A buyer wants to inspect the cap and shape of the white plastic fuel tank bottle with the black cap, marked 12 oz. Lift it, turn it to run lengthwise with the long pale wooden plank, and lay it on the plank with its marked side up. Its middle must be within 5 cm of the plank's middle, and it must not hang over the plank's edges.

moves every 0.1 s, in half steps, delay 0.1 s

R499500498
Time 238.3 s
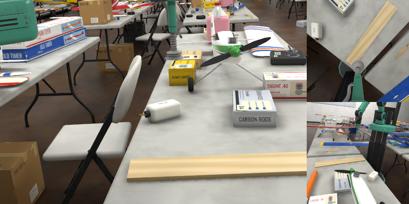C519 R503551463499600500561500420040e451424449

R498506517
R493516547
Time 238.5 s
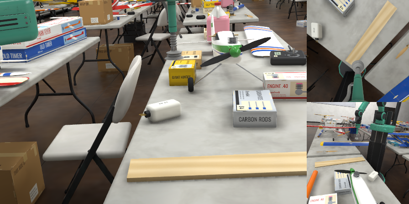C519 R503551463499600500560500420040e451424449

R489524574
R486532591
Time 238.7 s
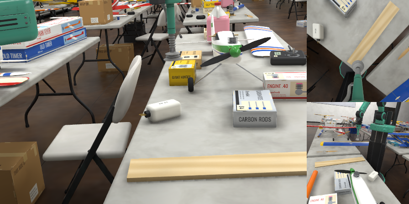C519 R502553470499600500560500420040e452425451

R487534600
R485534600
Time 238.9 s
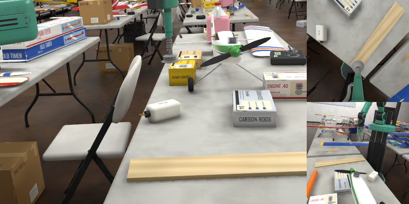C519 R501557480499600499560500420040e454427456

R485534600
R485534600
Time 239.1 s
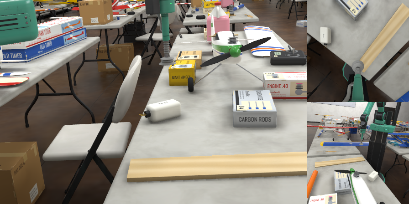C519 R500560491499600499560499420040e455431463

R485534600
R486534598
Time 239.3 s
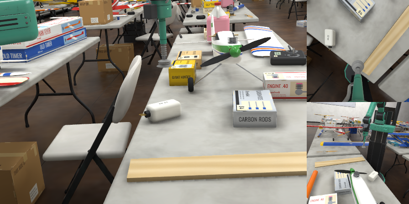C519 R498564502499600498560499420040e456435469

R486534598
R486536598504500498500
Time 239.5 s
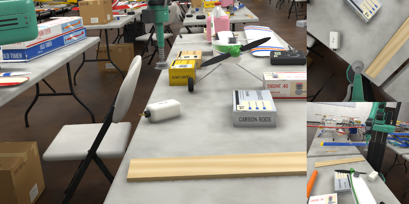C519 R497568513499600498560499420040e456440476

R486538598
R485542596
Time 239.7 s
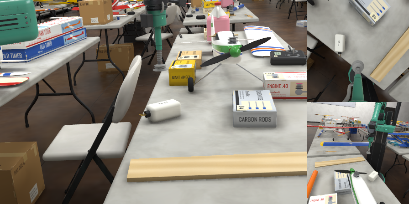C519 R495572524500600499560499420040e456445482

R486546593
R486550591
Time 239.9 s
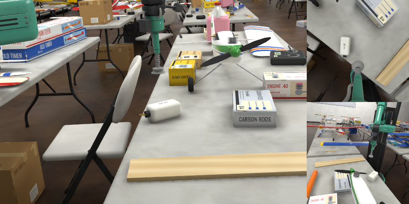C519 R493577534500600499560499420040e456452488

R487560583
R489568574
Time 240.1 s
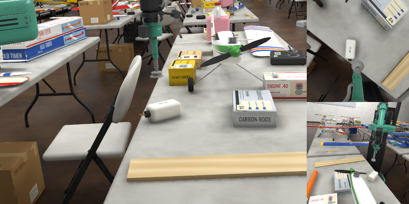C519 R492583544500600499561499420040e455461494

R491574552
R496570527
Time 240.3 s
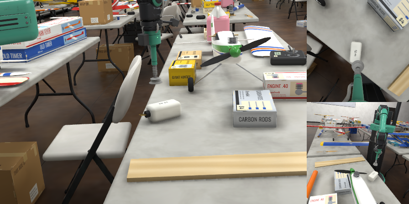C519 R491591552500600499561499420040e455471499

R499550507
R502520499
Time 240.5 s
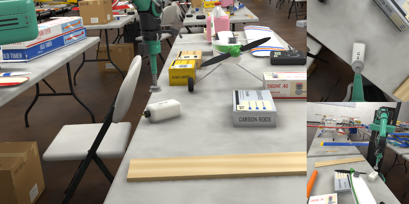C519 R490598554500600499560499420040e454481501

R502502499
hold
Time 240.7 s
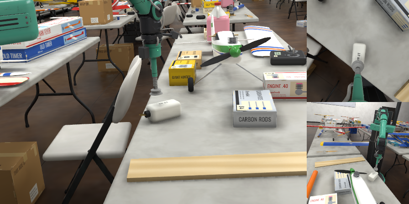C519 R491600554500600499560499420040e454483501

hold
hold
hold
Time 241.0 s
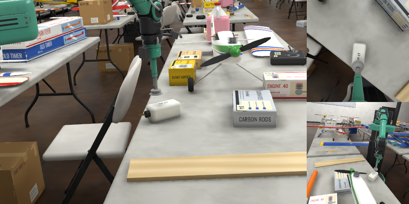C519 R491600554500600500561500420040e454483501

R500496496
hold
R500496496
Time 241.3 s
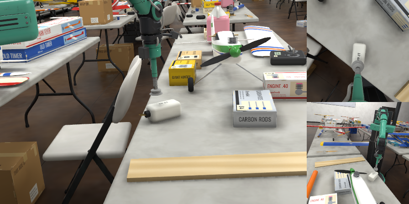C519 R491600554500600500561500420040e454483501

hold
hold
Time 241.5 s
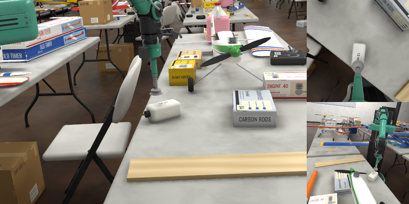C519 R491600554500600500561500420040e454483501

R513520502
R522540507
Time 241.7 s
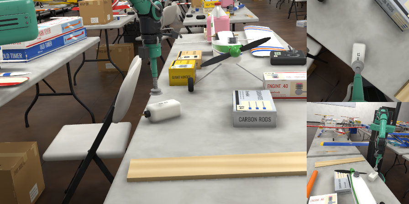C519 R491599554500600500560500420040e454483501

R518550504
R511540503
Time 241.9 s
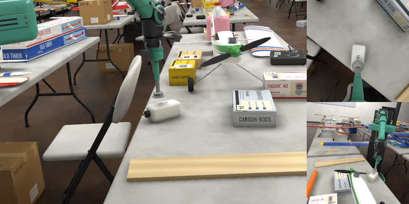C519 R493604554500600499561500420040e455490501

R504532498
R501522497
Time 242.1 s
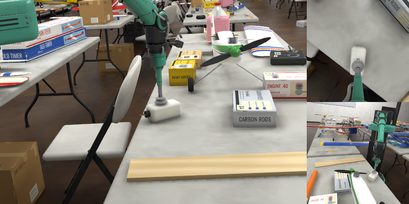C519 R494609555500600499561500420040e455497500

R499512498
hold
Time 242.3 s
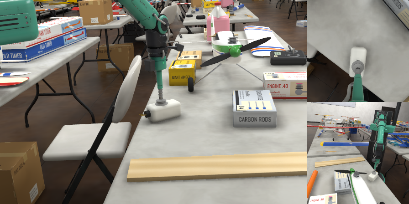C519 R494611555500600500561500420040e455500500

hold
R498502496500500500460
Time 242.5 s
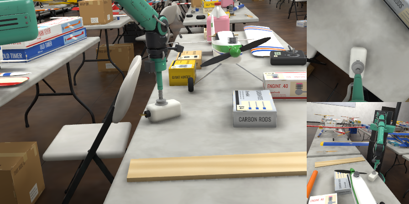C519 R495612555500600500561500420040e455501500

hold
hold
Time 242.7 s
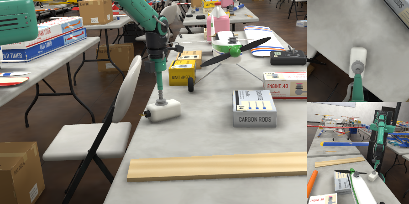C519 R495612555500600500561500420040e455501500

hold
hold
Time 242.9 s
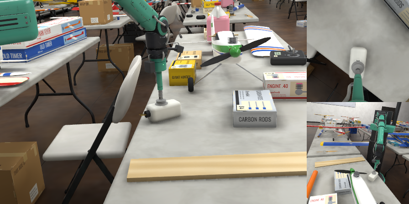C519 R494612555500600500561500420000e455502500

R504500503
R505498506
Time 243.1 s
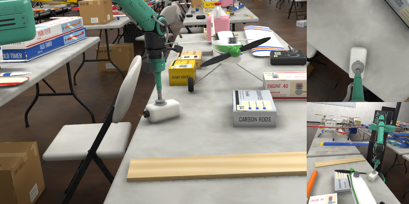C519 R494612554500600500561500420000e455502500

R505480504
R503454501
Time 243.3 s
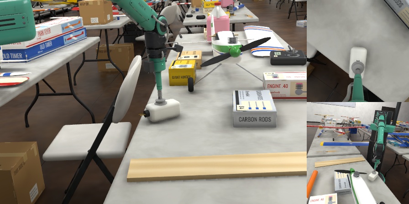C519 R494611555500600500561500420000e455503499

R503436501
R502438499
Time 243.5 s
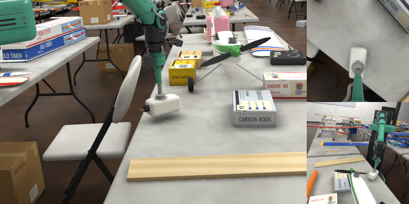C519 R494605555501600500561500420000e455496500

R502460499
R502488499
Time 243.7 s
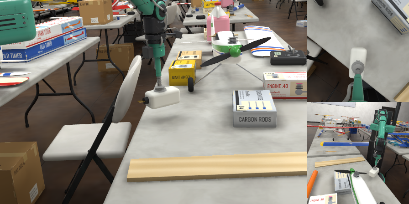C519 R494598555501600500561500420000e456488501

hold
hold
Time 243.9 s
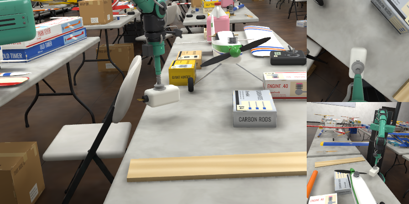C519 R494598555500600500561500420000e456487501

hold
hold
R504502503
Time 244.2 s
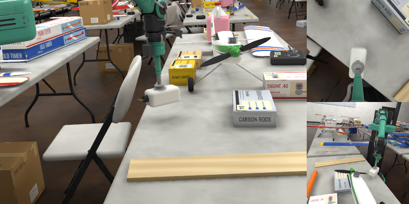C519 R494598555500600500561500420000e456487501

R505504504
hold
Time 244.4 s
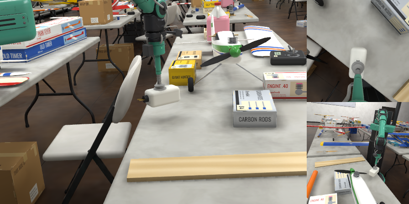C519 R494598555500600500561500420000e456487501

hold
hold
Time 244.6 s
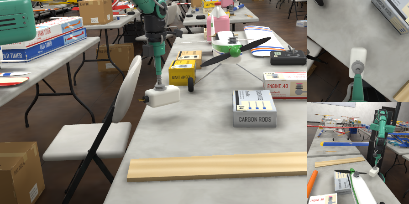C519 R494599555500600500561500420000e456488501

R518502475500502500500
R535502446500504500500
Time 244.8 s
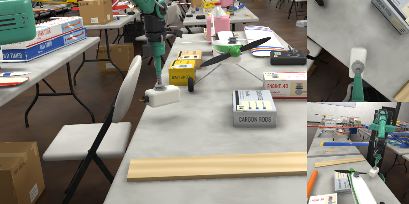C519 R494599555500600500560500420000e456488501

R545502422501508502500
R550502411500514500500
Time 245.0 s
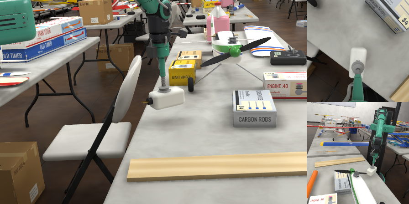C519 R499599548500600500559500419000e458485499

R555504406500516500500
R555502406498516501500
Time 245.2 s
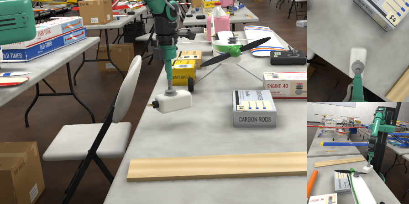C519 R504599538500600500554500416000e462480494

R555504406498518501500
R555504406497518499500
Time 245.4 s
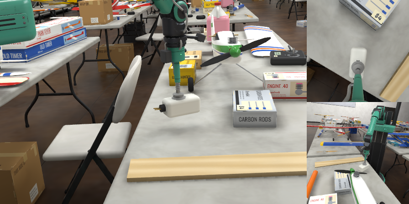C519 R509599528500600500549501413000e466478490

R554504404499518498500
R553502407500516500500
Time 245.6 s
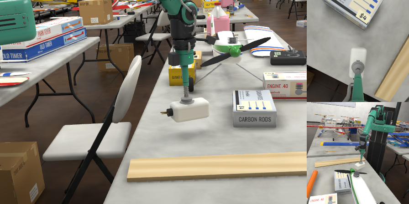C519 R515599518500600500543500410000e470476485

R552502405498516501500
R555502406498518501500
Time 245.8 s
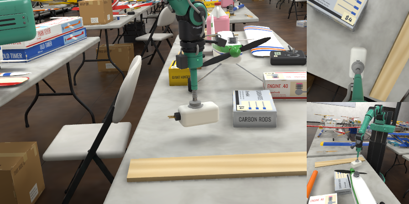C519 R520599508500600501537501407000e473475479

R554504404499518498500
R554504404499516498500
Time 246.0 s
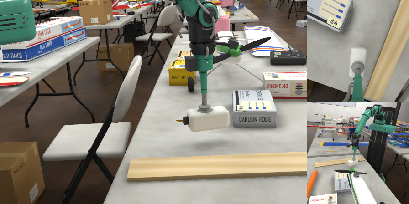C519 R526600498500600500531500405000e476474473

R554504404500516500500
R555504406498518501500
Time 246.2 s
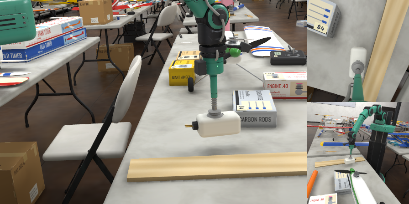C519 R531600487500600500525500403000e479475468

R556502408497516499500
R552502410499514498500
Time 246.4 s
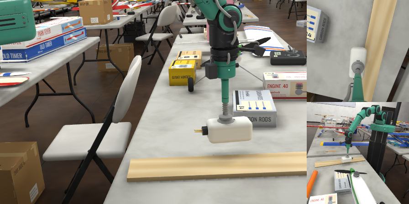C519 R537600477500600500519500402000e482476462

R545502422500510500500
R536502439
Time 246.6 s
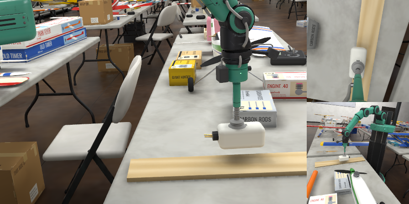C519 R542600468500600500514500401000e484478456

R523502466
R510502488499502498500
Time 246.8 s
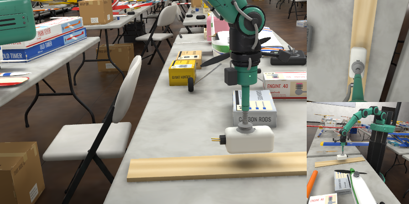C519 R545600462500600500513500401000e486480452

hold
hold
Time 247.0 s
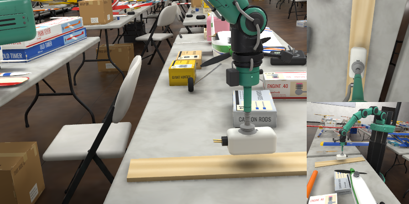C519 R545600462500600500512500401000e486481451

R503520496
R503538494
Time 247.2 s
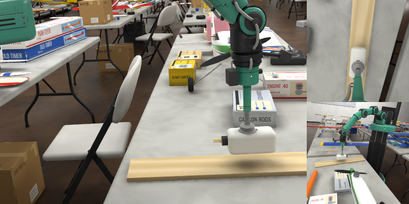C519 R545600462501600500512500401000e486480451

R503540494
R505526497
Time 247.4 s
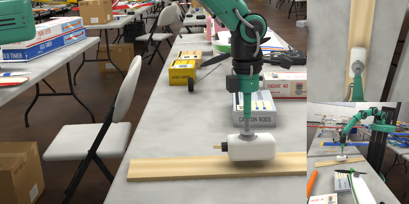C519 R545605461500600500512500401000e486484451

R504520500
R503518501
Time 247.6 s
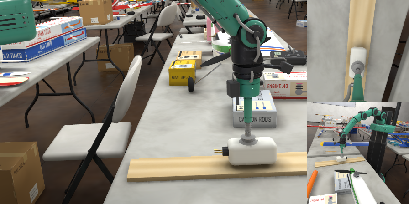C519 R545607461500600500512500401000e486487451

hold
R502508499
